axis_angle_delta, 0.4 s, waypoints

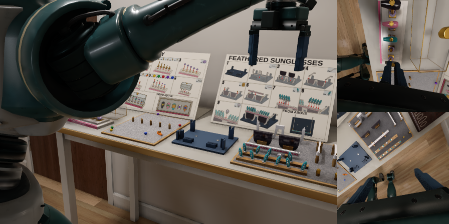R 489 -257 297, 0 0 -100, 0 -100 0, 110. L 329 394 109, -1 0 -100, 99 13 -1, 9. Base. Camera -120 -647 376, 58 76 -28, 79 -61 1

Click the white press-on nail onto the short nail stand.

right position: 0.0 0.0 0.0
left position: -1.4 2.1 -1.9; rotation: 0.01 -0.01 1.00 10.5; gripper: 0.0
base: 0.0 0.0 0.0
